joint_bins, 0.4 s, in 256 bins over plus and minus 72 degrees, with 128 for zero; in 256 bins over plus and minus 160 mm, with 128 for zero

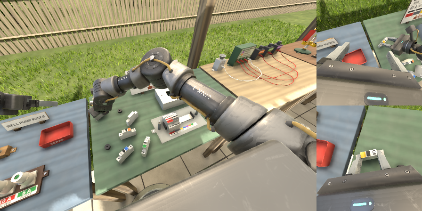R joints 93 -14 -120 69 -39 -19 -37, 639 150 921, 55 32 -77, 50 -86 0, 44. L joints 85 59 -64 113 -75 -10 -67, 590 315 1105, 56 -31 -77, -47 -88 0, 110. Torso joints 760. Base. Head -20 49. Camera 124 -26 1453, 62 -23 -75, -35 -94 0

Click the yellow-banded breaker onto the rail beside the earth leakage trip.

129 129 129 130 127 128 129 79 128 128 128 128 128 128 128 255 128 128 128 128 128 128
